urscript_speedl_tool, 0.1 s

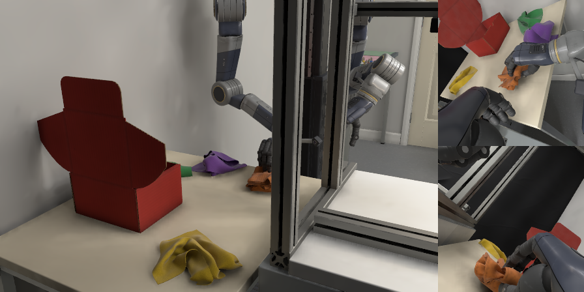R 148 507 1182, -30 62 -72, -24 -78 -58, 13, tips 15 31 125, 21 59 126, 4 59 125, -12 54 122, -27 55 110. L 342 432 1195, 0 100 0, 97 0 25, 50, tips 15 -15 124, 21 -80 126, 4 -80 126, -12 -80 122, -27 -82 110. Base. Camera 549, -1 34 94, 100 3 0

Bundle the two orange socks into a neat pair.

speedl(in_tool([0.003, 0.003, -0.002, 0.15, 0.01, 0.01]), a=5) # right
rq_move(198) # right
set_thumb([0.000, -0.052, 0.001]) # right
set_index([0.000, 0.061, 0.001]) # right
set_middle([0.000, 0.052, 0.000]) # right
set_ring([0.000, 0.065, 0.000]) # right
set_little([0.000, 0.045, 0.000]) # right
speedl(in_tool([0.000, 0.000, 0.000, 0.00, 0.00, 0.00]), a=5) # left
rq_move(123) # left
set_thumb([0.000, 0.000, 0.000]) # left
set_index([0.000, 0.000, 0.000]) # left
set_middle([0.000, 0.000, 0.000]) # left
set_ring([0.000, 0.000, 0.000]) # left
set_little([0.000, 0.000, 0.000]) # left
set_base([0.000, 0.000, 0.00])
